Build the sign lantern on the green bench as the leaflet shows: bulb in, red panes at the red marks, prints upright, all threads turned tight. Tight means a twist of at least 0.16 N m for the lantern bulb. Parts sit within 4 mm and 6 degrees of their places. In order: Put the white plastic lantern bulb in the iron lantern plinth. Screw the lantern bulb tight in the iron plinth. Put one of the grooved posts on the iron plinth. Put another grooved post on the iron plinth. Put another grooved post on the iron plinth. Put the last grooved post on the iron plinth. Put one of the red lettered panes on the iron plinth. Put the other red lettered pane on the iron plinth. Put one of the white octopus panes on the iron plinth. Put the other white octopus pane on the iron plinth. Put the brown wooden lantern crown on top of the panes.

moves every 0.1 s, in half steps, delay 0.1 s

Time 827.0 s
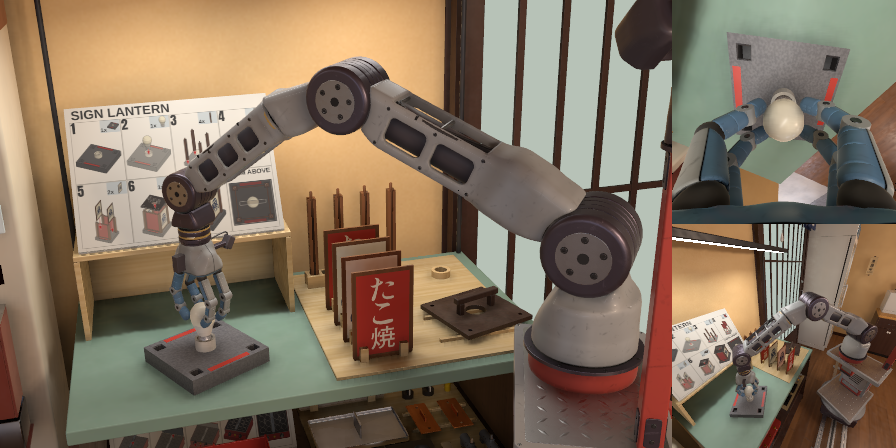C522 R428686599500600500577500437037t519473646i518526647m482525647r482474647e500575562

Rt500502500i500496499m500495499r500505499
Rt500505498i500491497m500490497r500510497
R500502500t500506498i500490497m500489497r500511497
Ri500491497
R500502500m500491497
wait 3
R500502500500508500500
R500502500500546500500
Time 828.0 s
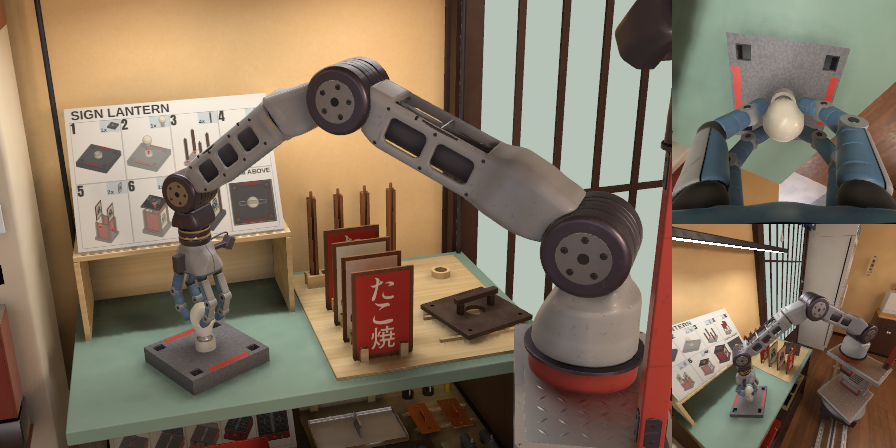C522 R428686598500600500577500436031t519476646i518523646m482523646r482476646e500575562

R500502500502588499500
R500502500502612499500t500507498i500490497m500489497r500512497
R500502500500616500500i500488496m500488496r500513496
R500502500500618500500t500508497m500487496r500514496
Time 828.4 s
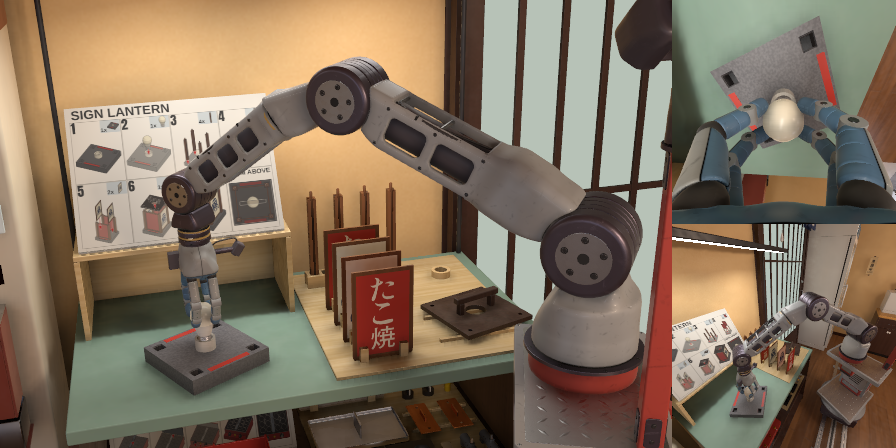C522 R427686598500600500526500403031t519476646i518523646m482523646r482476646e500575562

R500502500500618500500
R500502500500618500500
R500502500500616500500
R500502500500616500500
